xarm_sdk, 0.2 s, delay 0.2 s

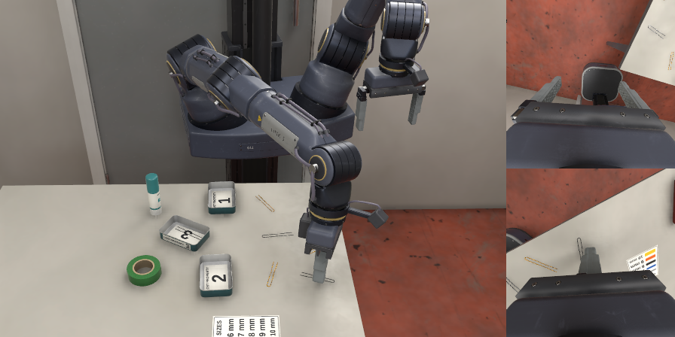R 714 -66 26, 17 -10 -98, 84 -51 20, 0. L 434 166 158, 0 0 -100, 0 -100 0, 110. Camera 1392 -342 785, -79 18 -58, 22 98 0
right.set_servo_cartesian([713.9, -65.5, 25.7, 168.6, -0.1, 59.0])
right.set_gripper_position(0)
left.set_servo_cartesian([434.0, 166.4, 158.0, -180.0, 0.1, 0.0])
left.set_gripper_position(850)

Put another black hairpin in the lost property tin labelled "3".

right.set_servo_cartesian([713.4, -65.9, 11.2, 168.6, -0.1, 59.2])
left.set_servo_cartesian([433.8, 166.3, 158.1, -180.0, 0.1, 0.0])
